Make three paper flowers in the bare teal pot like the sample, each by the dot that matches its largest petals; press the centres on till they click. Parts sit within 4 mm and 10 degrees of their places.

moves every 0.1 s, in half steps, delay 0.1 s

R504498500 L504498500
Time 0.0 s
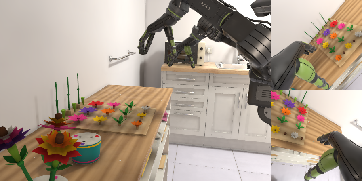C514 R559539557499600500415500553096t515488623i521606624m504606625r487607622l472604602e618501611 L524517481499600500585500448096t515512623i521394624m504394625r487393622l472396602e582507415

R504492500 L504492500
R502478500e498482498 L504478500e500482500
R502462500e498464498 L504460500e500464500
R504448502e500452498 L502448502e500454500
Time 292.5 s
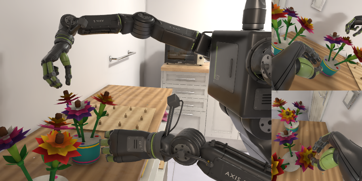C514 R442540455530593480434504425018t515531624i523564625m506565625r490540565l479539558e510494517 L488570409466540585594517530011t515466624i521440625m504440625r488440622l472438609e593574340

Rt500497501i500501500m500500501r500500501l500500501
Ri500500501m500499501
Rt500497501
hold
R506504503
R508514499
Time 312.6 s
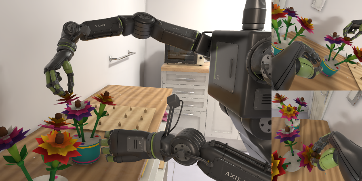C514 R444547453529593480434504425019t515530624i524564625m506564625r490541559l478540553e510494518 L488570409466540585594517530011t515466624i521440625m504440625r488440622l472438609e593574340

R497468508500498502500r500500504l500500502
R513464508501490512500r500500502l500500502
R536466506502482520500r500500502
R550472506501478526500r500500502
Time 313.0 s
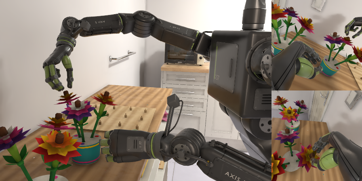C514 R444542454527594481437502423020t515529624i524564626m507565625r490541564l478540557e511492519 L488570409466540585594517530011t515466624i521440625m504440625r488440622l472438609e593574340

R556480502501476526500l500500501
R558486503501476526500
R556488500501476526500l501500501
R556490500501476526500
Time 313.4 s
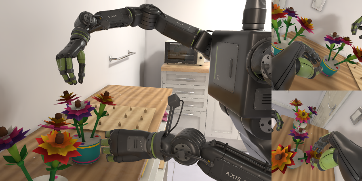C514 R454538455510598486451492413020t515529624i524564626m507565625r490541566l478540559e517484530 L488570409466540585594517530011t515466624i521440625m504440625r488440622l472438609e593574340

R559492499501476526500
R561494499501476526500
R561496499501476526500
R559498499501478526500
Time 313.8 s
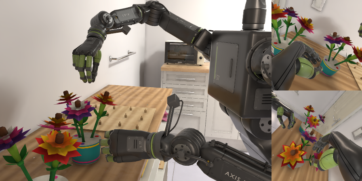C514 R466536454493599487470486406020t515529624i524564626m507565625r490541566l479539559e524480539 L488570409466540585594517530011t515466624i521440625m504440625r488440622l472438609e593574340

R557502498501478524500
R555508498501478524500
R547514497500478522500
R532518498500482518500
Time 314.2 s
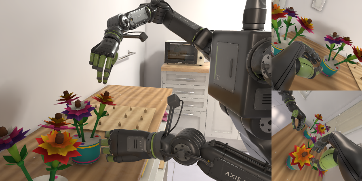C514 R477537453475596486489483402020t515529624i524564626m507565625r490541566l479539559e529478546 L488570409466540585594517530011t515466624i521440625m504440625r488440622l472438609e593574340

R516518498501488512500
R506510499501494506500
hold
hold
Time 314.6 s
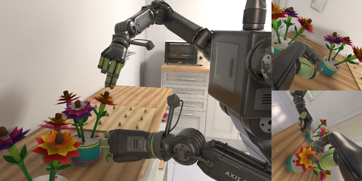C514 R481541453467593484500483402020t515529624i524564626m507565625r490541566l479539559e530479547 L488570409466540585594517530011t515466624i521440625m504440625r488440622l472438609e593574340

hold
R498508500
R492518499498500500500
R492520499
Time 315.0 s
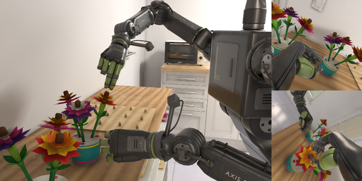C514 R480542452467593484500483401020t515529624i524564626m507565625r490541566l479539559e529479547 L488570409466540585594517530011t515466624i521440625m504440625r488440622l472438609e593574340

R494516497
R498514498
R498510498
R500504500
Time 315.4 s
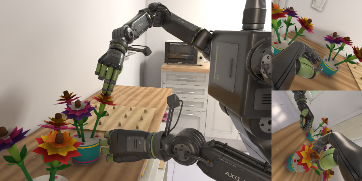C514 R478546452468593483500482402020t515529624i524564626m507565625r490541566l479539559e527482546 L488570409466540585594517530011t515466624i521440625m504440625r488440622l472438609e593574340

hold
hold
Rt500505500i500495500m500495500
hold
Ri500494500m500495500
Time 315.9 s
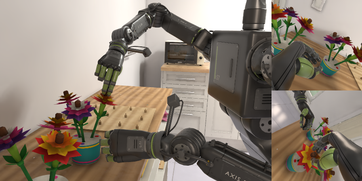C514 R478546452468593483500482402015t515532624i524562626m507562625r490541566l479539559e527482546 L488570409466540585594517530011t515466624i521440625m504440625r488440622l472438609e593574340

Rt500504500i500494500m500495500
Rt500499500i500499500m500495500
Rm500495500
Rt500505498i499496498m500499499
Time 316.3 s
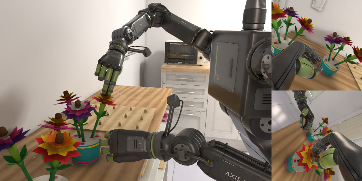C514 R478546452468593483500482402011t515532625i524559626m507557626r490541566l479539559e527482546 L488570409466540585594517530011t515466624i521440625m504440625r488440622l472438609e593574340

Rt501511497i499493498m499499498r500500497l500500498
Rt500508498i499495499m500500499
R504494502500500502500m500499499r500500497l500500497
R504492502t501507498m500498499r500500497
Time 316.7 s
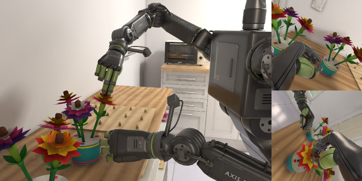C514 R478546452468593483500482402009t514534624i524558626m506558625r490541564l479540557e527482546 L488570409466540585594517530011t515466624i521440625m504440625r488440622l472438609e593574340

R504490502r500500497l500500498
Rr500500497l500501498
hold
hold
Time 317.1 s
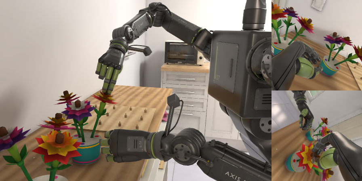C514 R478545452467593483500482402009t514534624i524558626m506558625r490540560l478540554e527482546 L488570409466540585594517530011t515466624i521440625m504440625r488440622l472438609e593574340

R502500500r500501499l500500499
R502502500
R500504500
R500504502
hold
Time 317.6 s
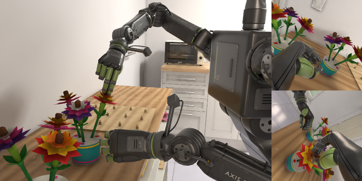C514 R478546452467593483500482402009t514534624i524558626m506558625r490541559l478540553e527482546 L488570409466540585594517530011t515466624i521440625m504440625r488440622l472438609e593574340

R502500502
Rt502507498i499495498
hold
Rt502505499i499496499
Rt500502500i500499500m500499500
Rt500499500i500501500m500501500
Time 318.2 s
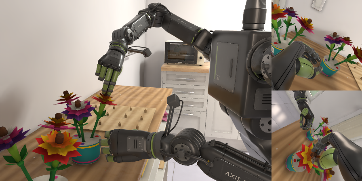C514 R478546452467593483500482402009t515534624i524558626m506558625r490541559l478540553e527482546 L488570409466540585594517530011t515466624i521440625m504440625r488440622l472438609e593574340

Rt500497500i500503500m500504500
Rt500495500i500505500m500506500
Ri500508500m500506500r500500502l500499502
Rt501499500i500505500r500500503l501498503
